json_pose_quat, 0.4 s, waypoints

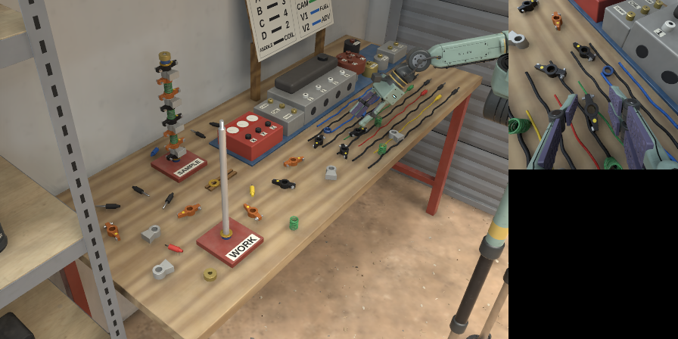R 669 11 790, 32 56 -76, 91 -41 7, 46. Base. Camera -232 1190 1674, 62 -50 -61, -63 -78 0
{"arm": {"position": [0.669, 0.011, 0.790], "rotation": [0.157, -0.784, -0.518, -0.305], "gripper": 0.046}, "base": [0.000, 0.000, 0.000]}

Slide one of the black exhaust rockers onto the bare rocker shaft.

{"arm": {"position": [0.668, 0.012, 0.751], "rotation": [0.156, -0.784, -0.518, -0.305], "gripper": 0.042}}
